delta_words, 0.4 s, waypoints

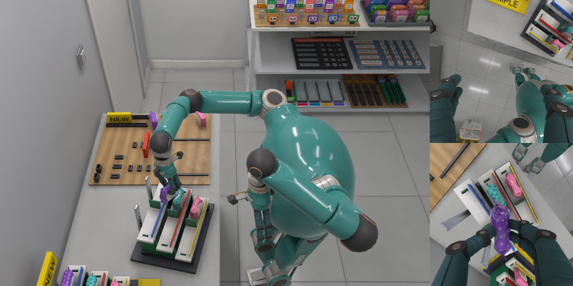R -186 1259 970, 2 100 0, 76 -2 -65, 15, tips 0 -16 145, 12 16 146, -12 17 147. L 101 1021 676, 0 100 0, -25 0 97, 126, tips 0 75 145, 12 -74 147, -12 -74 147. Base. Camera 1543, -1 73 69, 100 1 0

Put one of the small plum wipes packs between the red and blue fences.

R right 2 down 39 near 69 ccw 26 close 15t500502499i500498499m500499500 L right 0 tipaway 0
